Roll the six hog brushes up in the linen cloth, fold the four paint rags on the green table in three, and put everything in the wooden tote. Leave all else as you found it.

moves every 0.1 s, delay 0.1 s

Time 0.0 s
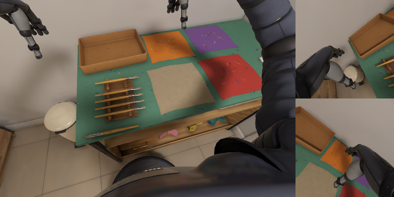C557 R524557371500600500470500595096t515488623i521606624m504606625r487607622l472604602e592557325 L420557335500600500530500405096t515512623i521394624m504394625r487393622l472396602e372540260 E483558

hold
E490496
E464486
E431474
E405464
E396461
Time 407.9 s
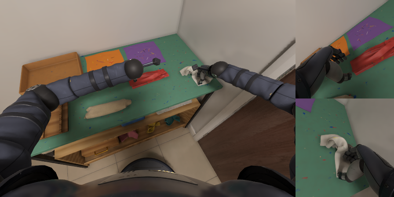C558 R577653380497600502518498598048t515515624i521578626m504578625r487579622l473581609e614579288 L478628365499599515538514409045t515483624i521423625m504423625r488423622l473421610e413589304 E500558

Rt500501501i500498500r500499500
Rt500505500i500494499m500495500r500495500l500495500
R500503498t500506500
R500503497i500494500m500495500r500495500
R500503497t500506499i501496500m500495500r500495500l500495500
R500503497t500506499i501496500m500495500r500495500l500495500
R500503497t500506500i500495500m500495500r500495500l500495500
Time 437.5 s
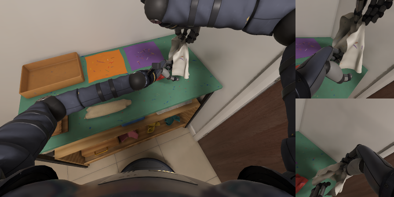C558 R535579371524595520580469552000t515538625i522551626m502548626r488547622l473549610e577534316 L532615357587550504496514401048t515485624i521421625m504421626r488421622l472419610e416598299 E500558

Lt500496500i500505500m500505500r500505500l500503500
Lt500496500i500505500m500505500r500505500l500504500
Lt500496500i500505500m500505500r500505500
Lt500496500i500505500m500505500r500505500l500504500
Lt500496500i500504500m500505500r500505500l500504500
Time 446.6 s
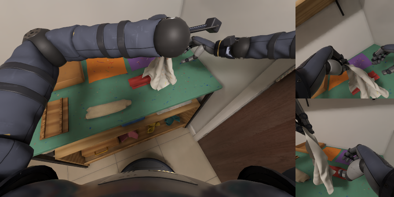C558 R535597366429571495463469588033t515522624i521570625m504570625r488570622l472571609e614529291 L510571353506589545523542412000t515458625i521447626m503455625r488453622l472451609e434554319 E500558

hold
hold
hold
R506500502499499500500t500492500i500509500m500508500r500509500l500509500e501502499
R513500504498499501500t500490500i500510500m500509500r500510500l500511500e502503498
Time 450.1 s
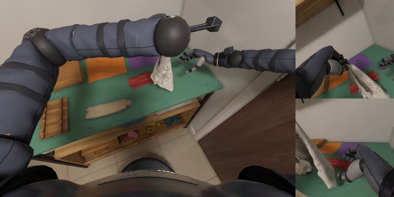C558 R543614368424563483462479590050t515514624i521579625m504579625r487580622l472582609e614547295 L510570353506589545523542412000t515458625i521447626m503455625r488453622l472451609e434554319 E500558

hold
hold
hold
hold
hold
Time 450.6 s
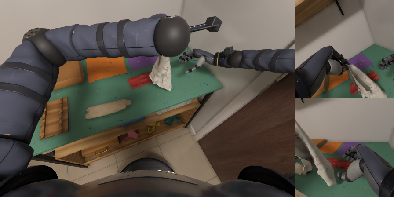C558 R543614368424563483462479590050t515514624i521579625m504579625r487580622l472582609e614547295 L510570353506589545523542412000t515458625i521447626m503455625r488453622l472451609e434554319 E500558

hold
hold
hold
hold
hold
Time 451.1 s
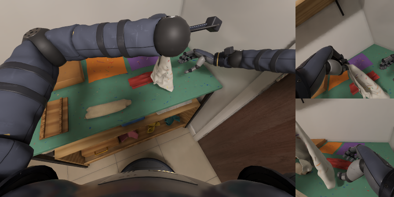C558 R543614368424563483462479590050t515514624i521579625m504579625r487580622l472582609e614547295 L510570353506589545523542412000t515458625i521447626m503455625r488453622l472451609e434554319 E500558

hold
hold
hold
hold
hold
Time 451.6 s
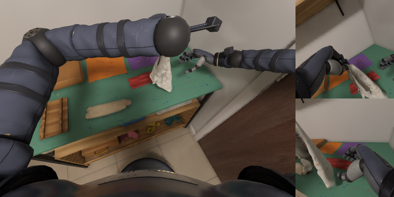C558 R543614368424563483462479590050t515514624i521579625m504579625r487580622l472582609e614547295 L510570353506589545523542412000t515458625i521447626m503455625r488453622l472451609e434554319 E500558

hold
hold
hold
hold
hold
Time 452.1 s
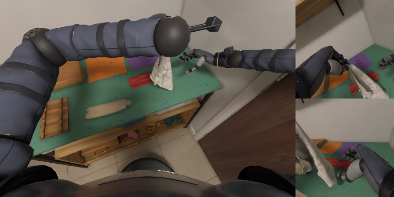C558 R543614368424563483462479590050t515514624i521579625m504579625r487580622l472582609e614547295 L510570353506589545523542412000t515458625i521447626m503455625r488453622l472451609e434554319 E500558

R500499494499504501500t500506500i500495500m500495500r500495500l500495500
R499497489499508501500e517505481
R499495485499511501500i500495500m500495500r500495500l500495500
R498495482498513502500t500504500i500495500m500496500r500495500l500496500
R496495481498514503500i500497500m500499500
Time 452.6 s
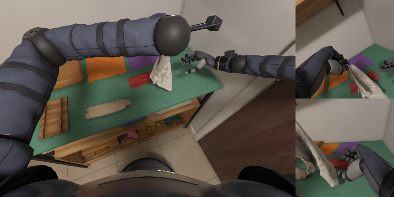C558 R542612363422562492475480595040t515519624i521574626m504574625r487575622l472577609e620548288 L510570353506589545523542412000t515458625i521447626m503455625r488453622l472451609e434553319 E500558

R495496481499515503500t501513498i500493499m500496499r500498500
R495497483499513502500t500502500i500498500m500499500
R495498486499510501500t501511498i500494499m500496499
R495498487499509501500t500495501i500503500m500501500
R496498487499510502500
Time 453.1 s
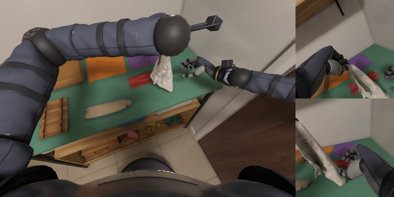C558 R539610356419559508497482598028t515527624i521569625m504571625r487572622l472574609e629560272 L510570353506589545523542412000t515458625i521447626m503455625r488453622l472451609e434553319 E500558

R496497488499510502500
R496497487500511502500
R494497484500513502500
R492497482500514502500
R490497482500515503500
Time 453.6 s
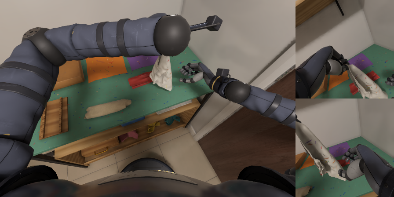C558 R537609347422557526521484596034t515523624i521572625m504572625r487572622l472574609e630576260 L510570353506589545523542412000t515458625i521447626m503455625r488453622l472451609e434553319 E500558

R489497482500515503500
R488498484500515503500
R487498488500515503500e483530501
R485499491500515503500e477533505
R484500492500515503500
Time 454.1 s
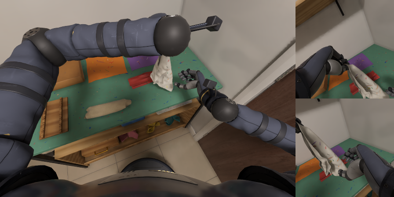C558 R531607340430552549549486586034t515523624i521572625m504572625r487572622l472574609e624591256 L510570353506589545523542412000t515458625i521447626m503455625r488453622l472451609e434554319 E500558

R484500493500514503500
R485499494500513503500
R486499495501512503500
R488500496501510502500
R490500498500508501500
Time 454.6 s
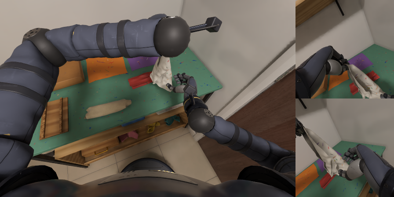C558 R524607337441548565570489571034t515523624i521572625m504572625r487572622l472574609e607611258 L510570353506589545523542412000t515458625i521447626m503455625r488453622l472451609e434554319 E500558

R492500499500506501500
R495500499501503501500
hold
hold
hold
R498502503e500499505
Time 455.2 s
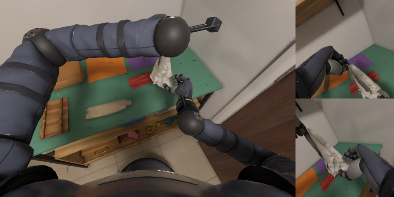C558 R522607337446546570575489565034t515523624i521572625m504572625r487572622l472574609e598617258 L510570353506589545523542412000t515458625i521447626m503455625r488453622l472451609e434554319 E500558

R496504506
R495505508
R494506509
R494507509
R494507510
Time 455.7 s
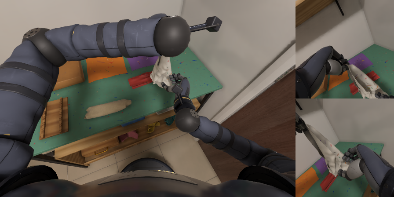C558 R520609340446546570575489565034t515523624i521572625m504572625r487572622l472574609e596618261 L510570353506589545523542412000t515458625i521447626m503455625r488453622l472451609e434554319 E500558

R494506510
R495505508
R496504507
R497503506
R498502503
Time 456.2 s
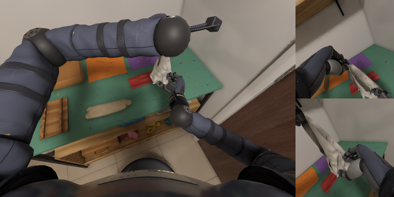C558 R517613345446546570575489565034t515523624i521572625m504572625r487572622l472574609e593619263 L510570353506589545523542412000t515458625i521447626m503455625r488453622l472451609e434554319 E500558

hold
hold
hold
hold
hold
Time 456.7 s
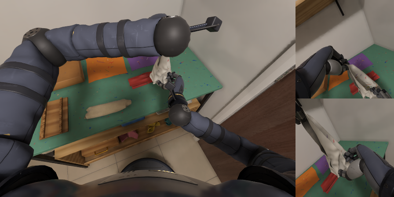C558 R516613346446546570575489565034t515523624i521572625m504572625r487572622l472574609e592619263 L510570353506589545523542412000t515458625i521447626m503455625r488453622l472451609e434554319 E500558

hold
hold
hold
hold
hold
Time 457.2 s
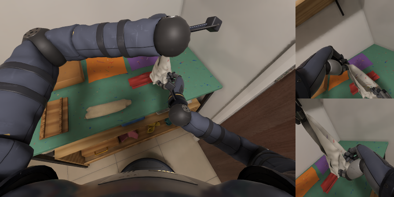C558 R516613346446546570575489565034t515523624i521572625m504572625r487572622l472574609e592619263 L510570353506589545523542412000t515458625i521447626m503455625r488453622l472451609e434554319 E500558

hold
hold
hold
hold
hold
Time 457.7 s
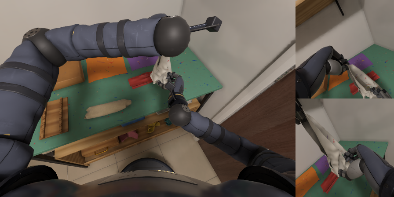C558 R516613346446546570575489565034t515523624i521572625m504572625r487572622l472574609e592619263 L510570353506589545523542412000t515458625i521447626m503455625r488453622l472451609e434554319 E500558

hold
hold
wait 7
Rt500501500r500499500l500499500
Rt500505500i500496500m500496500r500495500l500495500
hold
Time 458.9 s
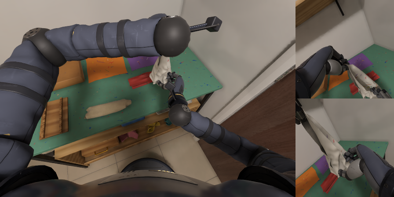C558 R516613346446546570575489565034t515523624i521572625m504572625r487572622l472574609e592619263 L510570353506589545523542412000t515458625i521447626m503455625r488453622l472451609e434554319 E500558

Rt500505500m500496500r500495500l500495500
Rt500505500i500496500m500496500r500495500l500495500
Ri500496500m500496500r500495500l500495500
Rt500504500m500496500r500495500l501494500
Rt499504500i500496500m500496500r500495500l501494500
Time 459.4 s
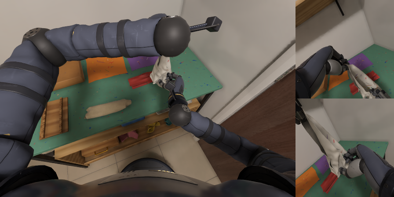C558 R516613346446546570575489565020t516530624i521565625m504565625r487563622l472565609e592619263 L510570353506589545523542412000t515458625i521447626m503455625r488453622l472451609e434554319 E500558

Rt499504500i500496500m500496500r500495500l500494500
Rt500504500i500496500m500496500r500495500l500495500
Rt500505500i500496500m500496500r500495500l500495500
Rt500505500i500496500m500496500r500495500l500494500
Rt500505500i500496500m500496500r500494500l500494500
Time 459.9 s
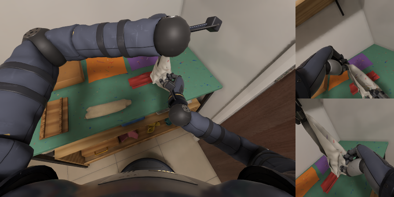C558 R516613346446546570575489565008t515537625i521559625m504559625r487556622l472557609e592619263 L510570353506589545523542412000t515458625i521447626m503455625r488453622l472451609e434554319 E500558

Rt500505500i500496500m500495500r500494500l500494500
Rt500505500i500496500m500495500r500494500l500495500
Rt500506500i500495500m500495500
Ri500495500m500495500
Rt500506499i500494499m500495500
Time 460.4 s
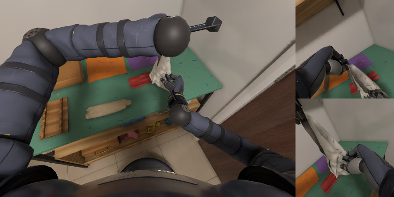C558 R516613346446546570575489565000t515541625i521555626m504553625r487548622l472550610e592619263 L510570353506589545523542412000t515458625i521447626m503455625r488453622l472451609e434554319 E500558

Rt500504499i500492498m500494499
Rt500507498i500496499m500498499
Rt502521493i499490496m500495497
Rt504533486i498485493m501492495
Rt505539481i497481491m501490494
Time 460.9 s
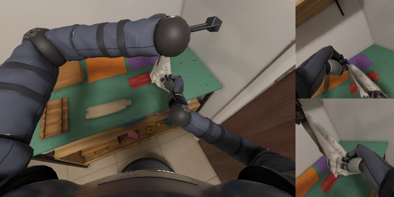C558 R516613346446546570575489565000t514541626i522553626m504551626r487547622l472549609e592619263 L510570353506589545523542412000t515458625i521447626m503455625r488453622l472451609e434554319 E500558

hold
hold
hold
hold
hold
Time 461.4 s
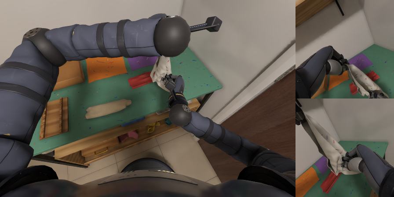C558 R516613346446546570575489565000t514547624i524553626m503552626r487547622l472549609e592619263 L510570353506589545523542412000t515458625i521447626m503455625r488453622l472451609e434554319 E500558

hold
Rt505533483
hold
hold
hold
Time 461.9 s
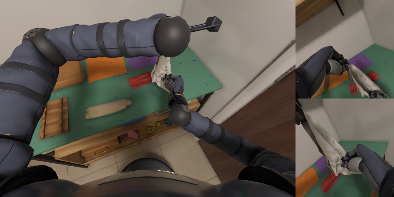C558 R516613346446546570575489565000t514547624i524552626m503552626r487547622l472549609e592619263 L510570353506589545523542412000t515458625i521447626m503455625r488453622l472451609e434554319 E500558

hold
hold
hold
hold
hold
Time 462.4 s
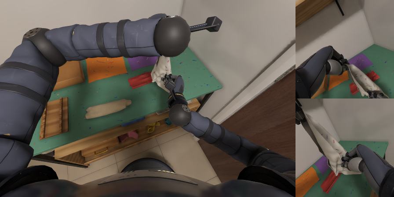C558 R516613346446546570575489565000t514547624i524552626m503552626r487547622l472549609e592619263 L510570353506589545523542412000t515458625i521447626m503455625r488453622l472451609e434554319 E500558

hold
hold
hold
hold
R503499502499497499500 L499500500
R506497503498494498500 L498501500e496493500
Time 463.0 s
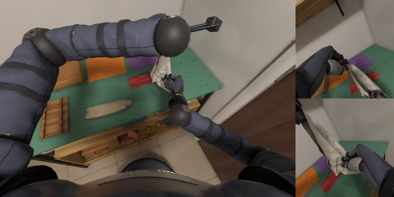C558 R516613346446546570575489565000t514547624i524552626m503552626r487547622l472549609e592619263 L510570353506589545523542412000t515458625i521447626m503455625r488453622l472451609e434554319 E500558

R508495504497492497500 L497502499e495489500
R509494505497490495500 L497502499e496491500
R510493506497489495500 L496502499500499500500e496494500
R510492506497488495500e515483503 L495502500e495493499
R510493506497488494500e525475507 L495503500e494493499
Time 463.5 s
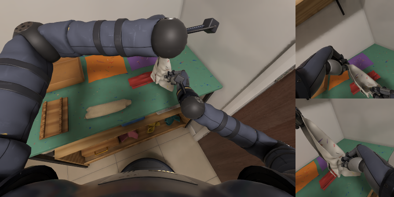C558 R520611348439554558563488577000t514548624i524553626m503553626r487547622l472549609e603610266 L509571353506589545524542413000t515458625i521447626m503455625r488453622l472451609e432550319 E500558

R510493506498489494500e527468511 L494504499500499500500e495494499
R510492507498489493500 L494504499e495494499
R509492507498489493500 L493504500499499500500e493495499
R509491507499490493500 L493505500499499500500e493494499
R508492508499490492500 L493506499499499500500e495494498
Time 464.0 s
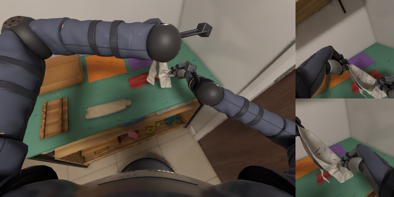C558 R525607351435564542543485589000t514548624i524553626m503553626r487547622l472549609e615596270 L505574353505589545525542413000t515458625i521447626m503455625r488453622l472451609e429547319 E500558

R508492509499490492500 L492507499499498501500e495497499
R508491509500490492500 L492506501499498501500
R507490510501490491500 L492507501499498501500
R505493509500490491500 L492509499
R505491510501491491500 L492507500499498500500
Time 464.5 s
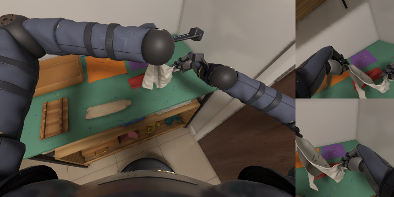C558 R530603355439574530523480595000t514548624i524553626m503553626r487547622l472549609e621584274 L501577353503590543528541413000t515458625i521447626m503455625r488453622l472451609e426546318 E500558

R504491510502491491500 L492508500498498500500
R504492510502491491500 L492508501498498501500
R502493509502491491500 L492508501499498501500
R501493509503492491500 L492509501499498501500
R500493510503492491500 L492509501498498500500
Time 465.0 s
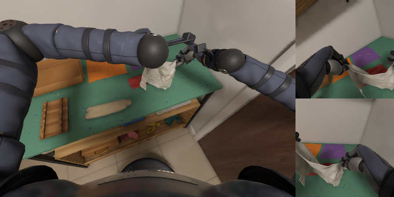C558 R532599360447582523504476597000t514549624i524553626m503553626r487547622l472549609e621577278 L497581353500591541530539413000t515457625i521447626m503455625r488453622l472451609e423549318 E500558

R500492511503492490500 L492509501498498500500
R499493511504492490500 L492509501499498500500
R499494511504492491500 L493509502499498501500
R498494511504492491500 L493509502498498501500
R498495511505493491500 L494509502498498500500
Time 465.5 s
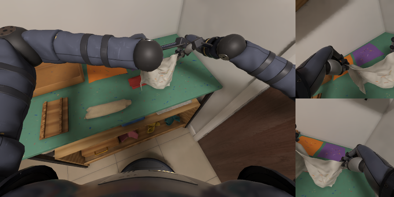C558 R532596367461590521482470594000t514549624i524553626m503553626r487547622l472549609e619572284 L492587354498592539533537413000t515457625i521447626m503455625r488453622l472451609e421552317 E500558

R497495510505494492500 L494509502499498500500e496502499
R497496508504495493500 L494507501499498500500e496501499
R497496507504495494500 L496506501e497502499
R498497506503496495500 L497506501499499500500
R498498505502497496500 L497504501
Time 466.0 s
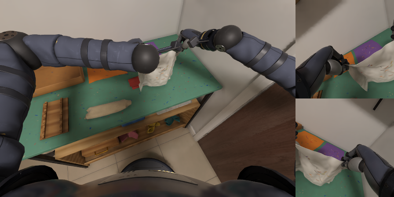C558 R531594371471593524468467589000t514549624i524553626m503553626r487547622l472549609e616570289 L489592355497593536536535413000t515457625i521447626m503455625r488453622l472451609e419554316 E500558

hold
L500501500
hold
hold
hold
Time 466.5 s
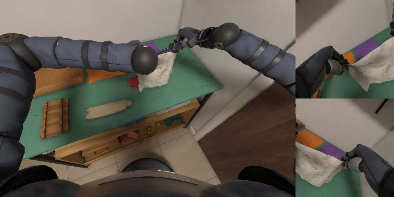C558 R531594373474593525463466587000t514549624i524553626m503553626r487547622l472549609e615569290 L488594355497593535536534413000t515457625i521447626m503455625r488453622l472451609e418555316 E500558

hold
R500500500
hold
hold
hold
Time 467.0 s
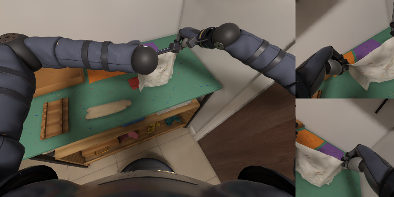C558 R531594373474593525463466587000t514549624i524553626m503553626r487547622l472549609e615569290 L488594355497593535536534413000t515457625i521447626m503455625r488453622l472451609e419555316 E500558

hold
hold
hold
hold
hold
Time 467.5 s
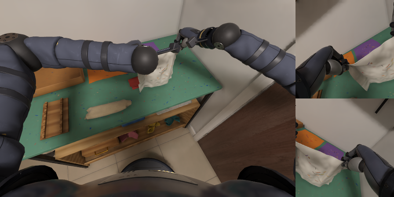C558 R531594373474593525463466587000t514549624i524553626m503553626r487547622l472549609e615569290 L488594355497593536536534413000t515457625i521447626m503455625r488453622l472451609e419555316 E500558

hold
hold
hold
hold
R499500503501500499500 L498503502499499501500
R499501506500501497500 L496507504
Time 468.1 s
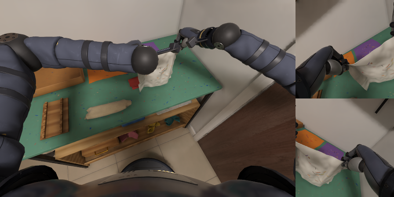C558 R531594373474593525463466587000t514549624i524553626m503553626r487547622l472549609e615569290 L488594355497593536536534413000t515457625i521447626m503455625r488453622l472451609e419555316 E500558

R499503507500501496500 L495511505498499501500
R499505506500501496500 L494514505497499501500
R500507503499500497500 L496516502497500500500
R501509500498500498500 L499516499498500500500
R503512495498500499500 L501515495498500500500
